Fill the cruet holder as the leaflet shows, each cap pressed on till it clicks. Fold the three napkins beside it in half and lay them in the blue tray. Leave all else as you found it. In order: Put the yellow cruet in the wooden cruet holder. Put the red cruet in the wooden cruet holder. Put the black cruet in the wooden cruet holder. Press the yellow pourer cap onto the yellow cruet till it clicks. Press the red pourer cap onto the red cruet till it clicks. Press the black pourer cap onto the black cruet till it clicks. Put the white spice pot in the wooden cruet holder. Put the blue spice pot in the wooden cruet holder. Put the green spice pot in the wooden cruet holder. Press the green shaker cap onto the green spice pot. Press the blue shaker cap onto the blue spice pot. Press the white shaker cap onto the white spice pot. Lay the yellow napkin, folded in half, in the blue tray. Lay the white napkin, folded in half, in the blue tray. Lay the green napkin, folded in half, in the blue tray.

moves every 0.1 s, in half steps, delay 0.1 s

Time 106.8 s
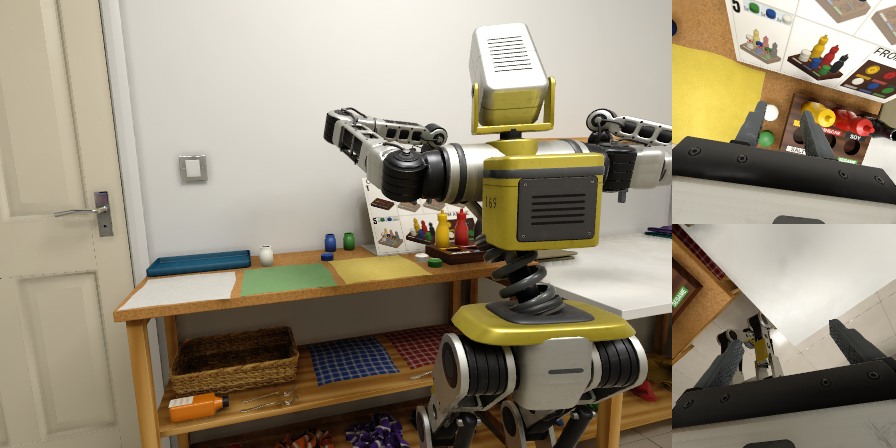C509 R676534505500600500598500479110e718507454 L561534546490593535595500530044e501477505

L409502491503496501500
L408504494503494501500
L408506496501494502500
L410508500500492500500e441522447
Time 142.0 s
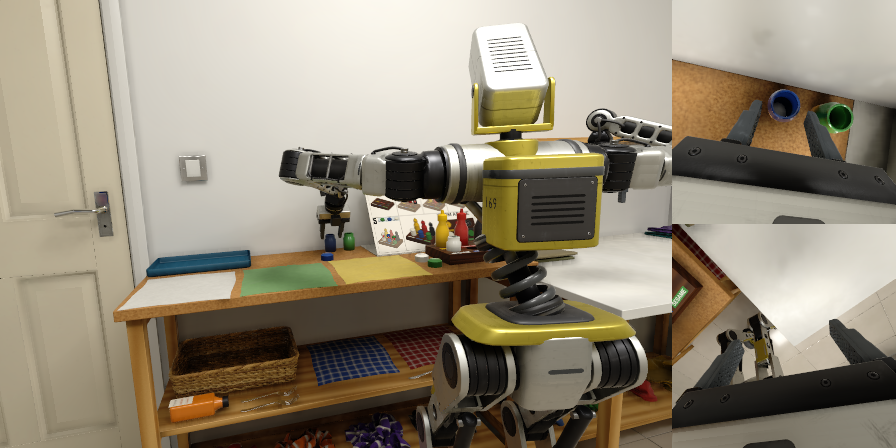C509 R676534505500600500598500479110e718508454 L489567584487585552597500524055e472503490

L497524516
L498520513
L497514509
L498510507
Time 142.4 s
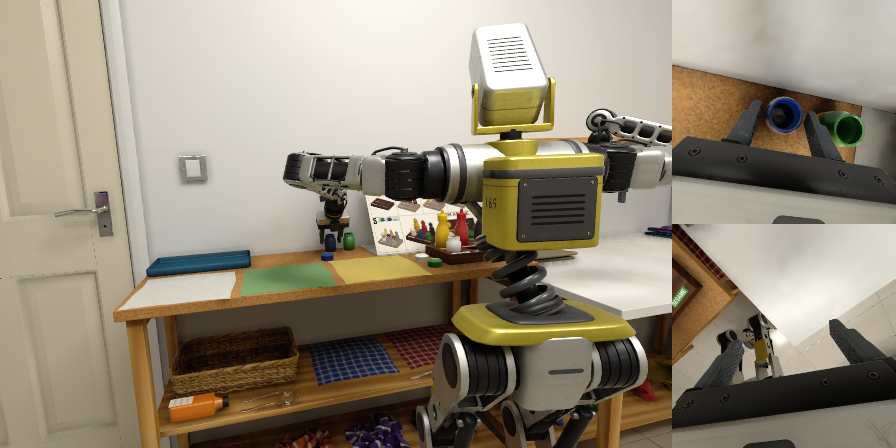C509 R676534505500600500598500479110e718508454 L488571587487585551597500524055e474504492

hold
hold
hold
L500500500499500498492
hold
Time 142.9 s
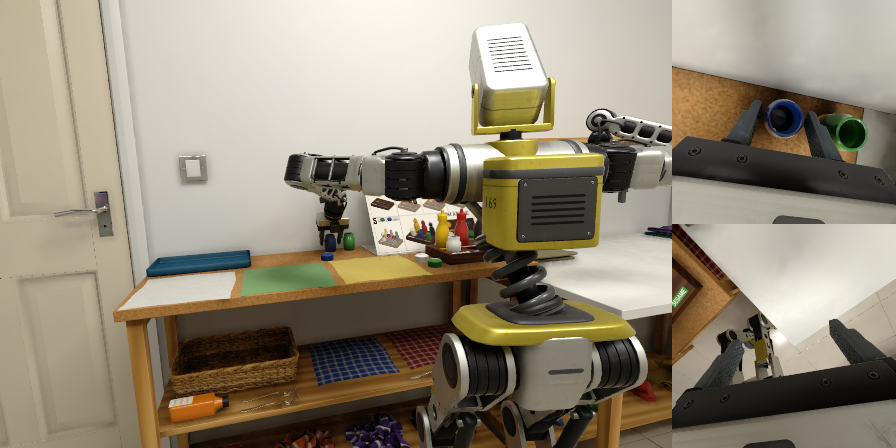C509 R676534505500600500598500479110e718508454 L488572587487585552597500524055e475505493

L500500500500500500492
L500500500501500502492
L500500500500500500492
hold
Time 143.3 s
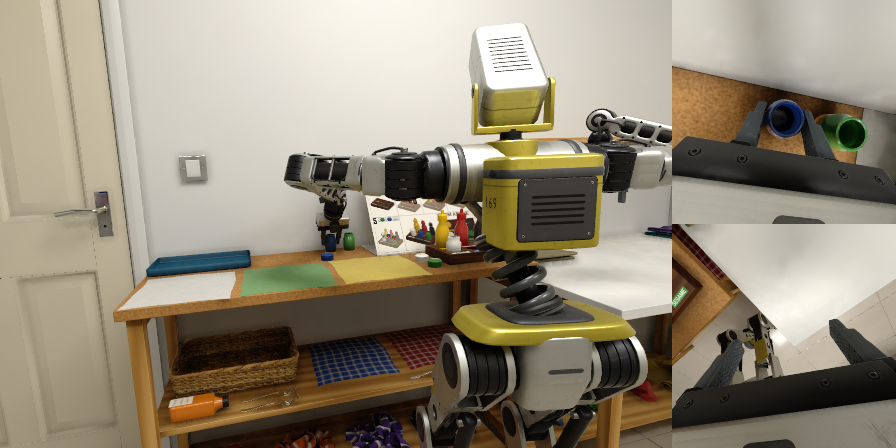C509 R676534505500600500598500479110e718508454 L488572587487585552597500524043e475505493

hold
hold
L499480498
L501460496
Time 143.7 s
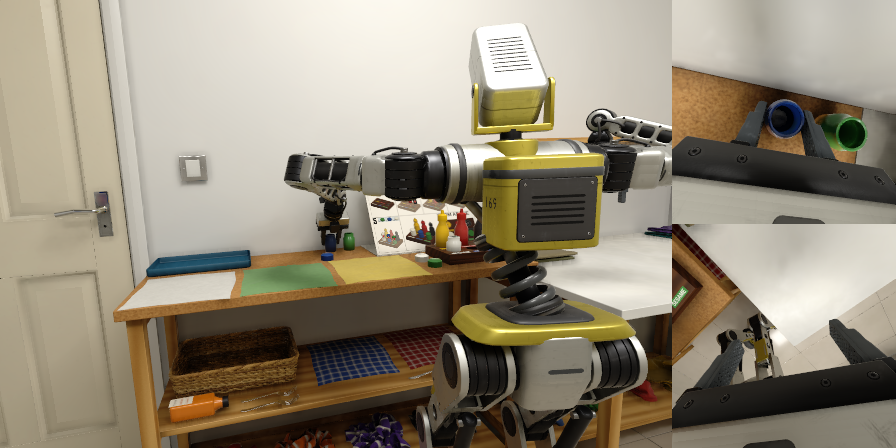C509 R676534505500600500598500479110e718508454 L488572587488585551597500524043e474504492

L507434489
L512424479
L527438460
L541462439e481474466
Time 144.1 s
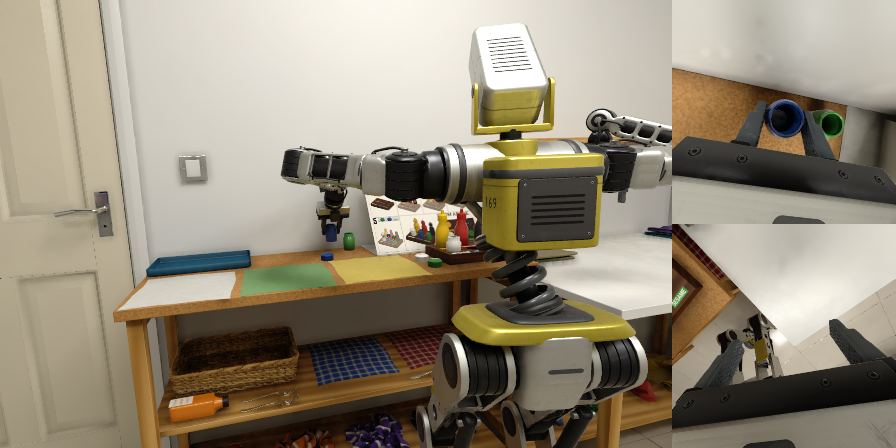C509 R676534505500600500598500479110e718507454 L489560585488585552597500524043e473501489

L548476428e480482464
L550480425
L552484427
L555484428
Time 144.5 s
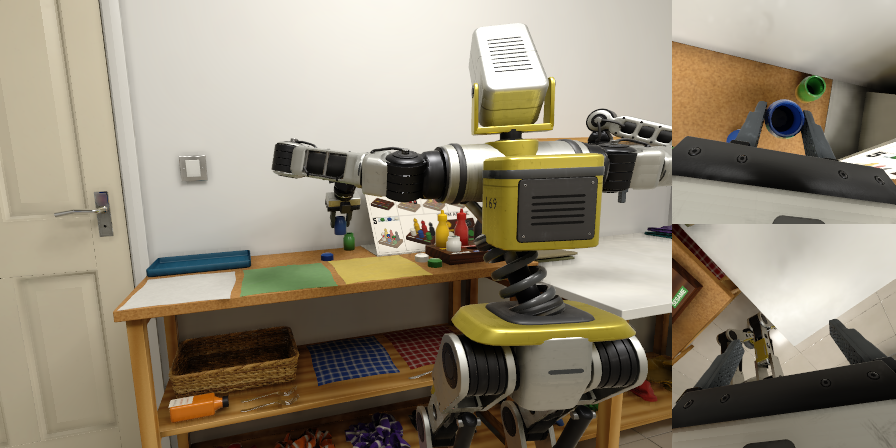C509 R676534505500600500598500479110e718508454 L500553569487585552597500524043e467497480

L560486432
L566488437
L573490445
L578490454
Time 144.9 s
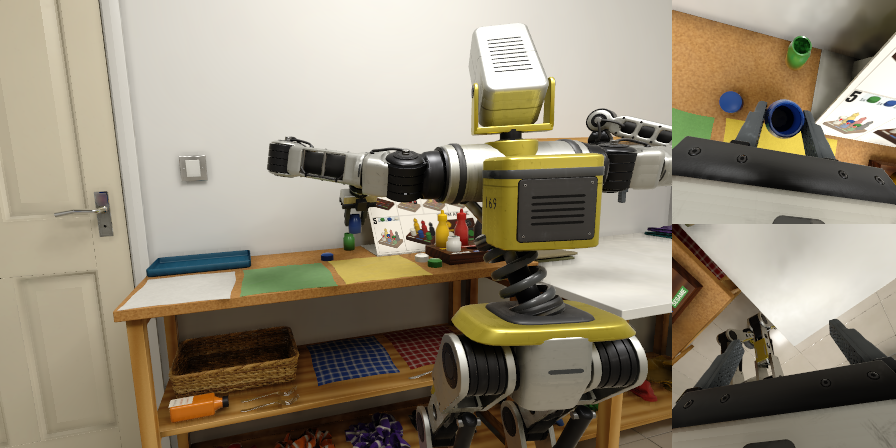C509 R676534505500600500598500479110e718508454 L513550555487585552597500524043e467496479

L582494461e530474541
L586496466
L586496468
L586496468
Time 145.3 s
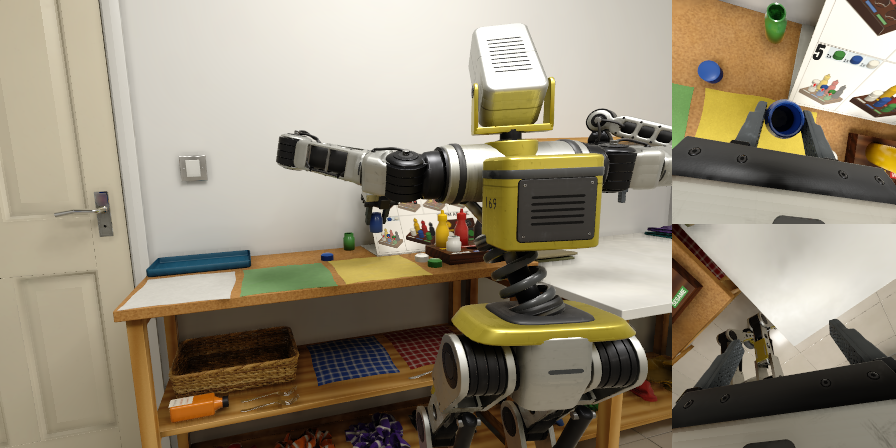C509 R676534505500600500598500479110e718508454 L531548547487585552597500524043e475490489

L586496468
L587496470
L587496470e576472553
L588496472
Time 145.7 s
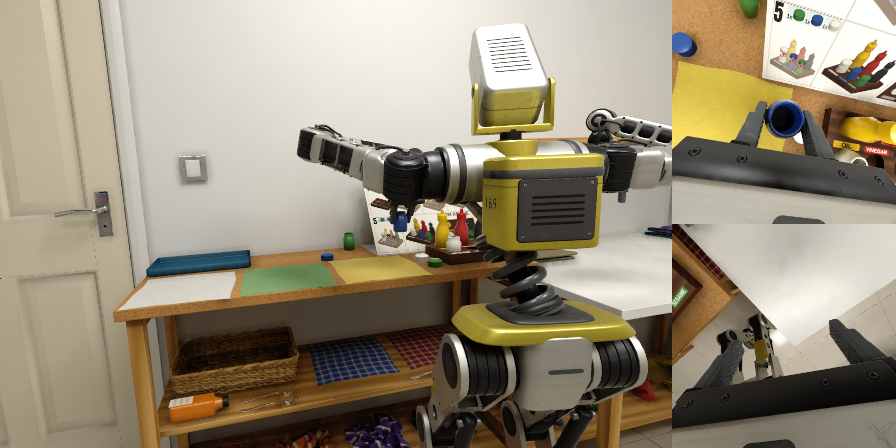C509 R676534505500600500598500479110e718508454 L550547540487585551597500524043e489485502

L588496478
L591500488
L592500498
L592500506500500500500
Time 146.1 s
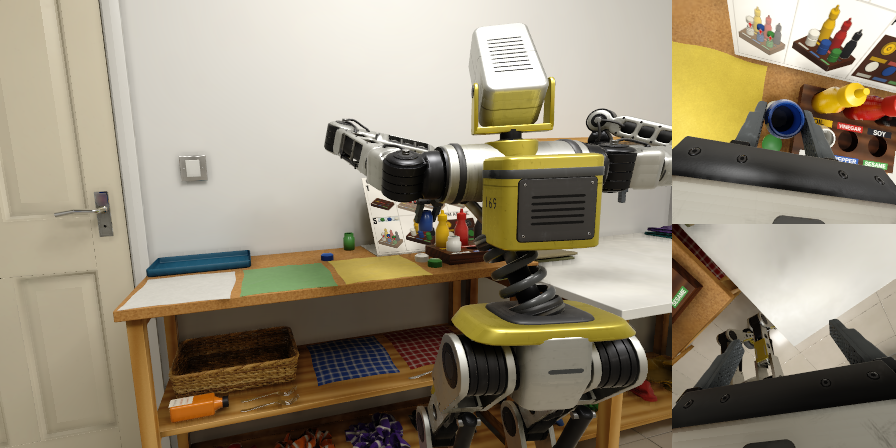C509 R676534505500600500598500479110e718507454 L569547536487585551597500524043e509483512

L590500511
L590500513
L591500515
L588504514
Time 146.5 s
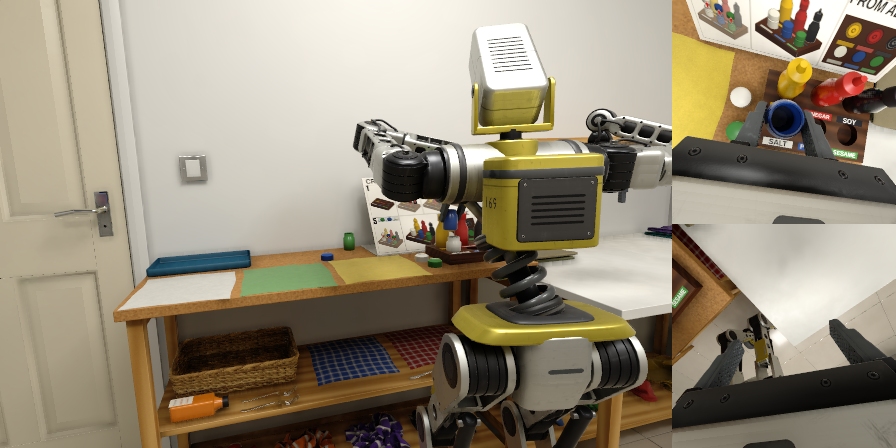C509 R676534505500600500598500479110e718507454 L586547539487585551597500525043e524483515

L577522511
L559542508
L532556507
L509560503
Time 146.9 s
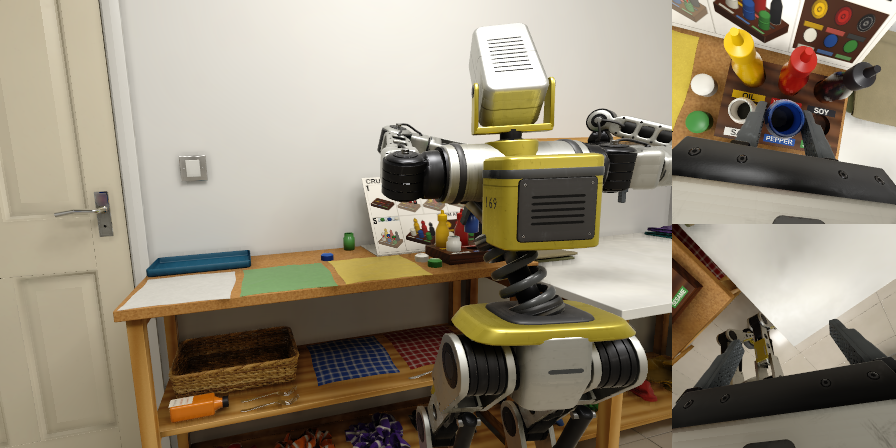C509 R676534505500600500598500479110e718507454 L604553541487585551597500525043e542489517

L500548500
L499532498
L499516498
hold
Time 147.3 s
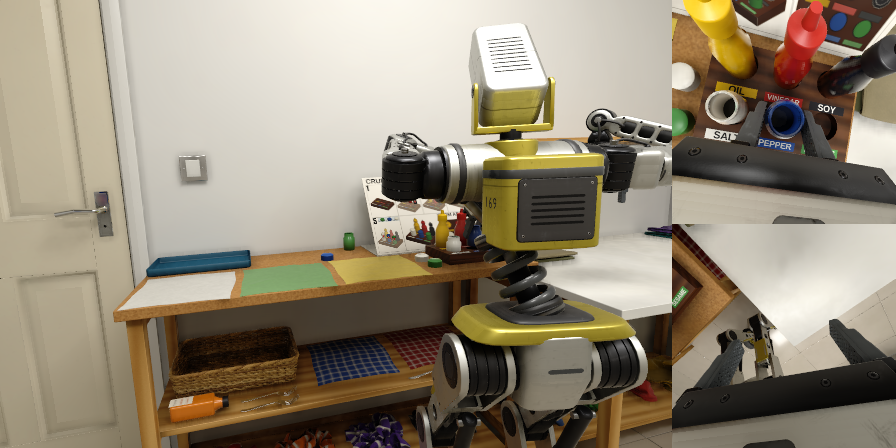C509 R676534505500600500598500479110e718508454 L604562541487585551597500524043e543493518

hold
hold
L501500502
L501504502
L501508502
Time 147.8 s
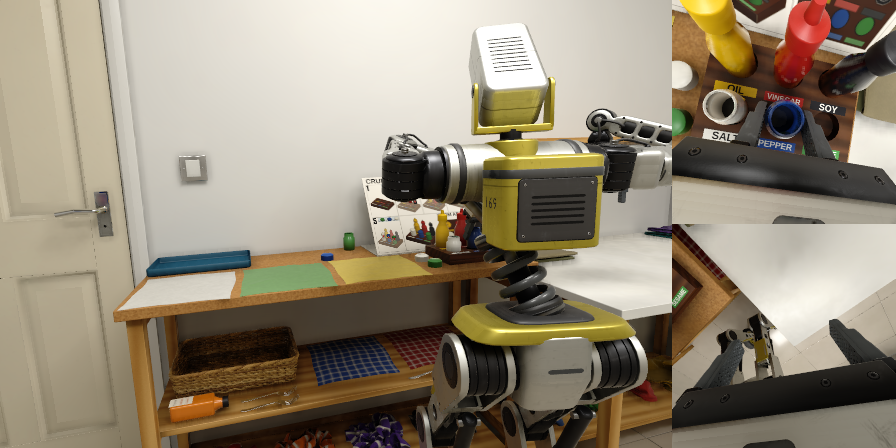C509 R676534505500600500598500479110e718508454 L604563542487585551597500524043e543494518

L500510500
L500510500
L500510500
L500512500
